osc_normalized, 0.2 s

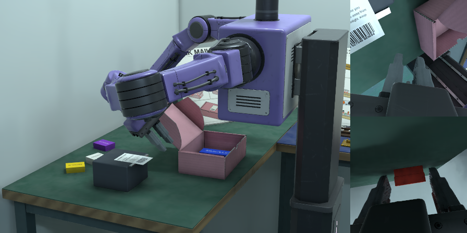R 591 -554 21, -1 -81 -58, 100 -2 0, 61. L 279 168 122, -41 -44 -80, -36 -73 58, 20. Base. Camera -354 1536 632, 39 -88 -28, -92 -40 -1

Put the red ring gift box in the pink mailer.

[0.000, 0.000, 0.000, 0.000, 0.000, 0.000, 0.38, 0.000, 0.000, 0.000, 0.000, 0.000, 0.000, 0.58, 0.000, 0.000, 0.000]
